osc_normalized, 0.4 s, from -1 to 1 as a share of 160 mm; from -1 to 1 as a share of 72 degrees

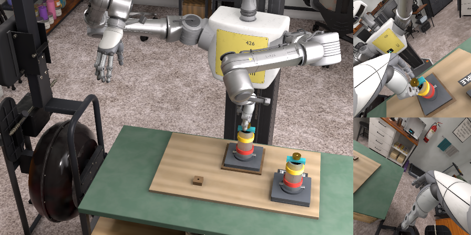R 594 -321 1121, 0 0 -100, 100 0 0, 104, tips 9 -10 133, 25 112 135, 7 113 135, -11 113 131. L 592 169 1029, 0 0 -100, 99 11 0, 18, tips 14 -26 134, 17 -71 135, 7 -48 68, -11 -46 61. Base. Camera 1946 521 2029, -75 -33 -58, -40 92 -1

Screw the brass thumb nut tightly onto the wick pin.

[0.000, 0.004, 0.001, 0.000, 0.000, 0.000, -1.00, 0.000, 0.000, 0.000, 0.000, 0.000, 0.000, 0.000, 0.000, 0.000, 0.000, 0.000, 0.000, 0.002, -0.003, -0.003, 0.001, 0.001, 0.620, 0.59, -0.001, -0.007, 0.001, -0.003, -0.011, 0.000, -0.006, 0.006, 0.046, 0.000, 0.008, 0.048, 0.000, 0.000, 0.000]
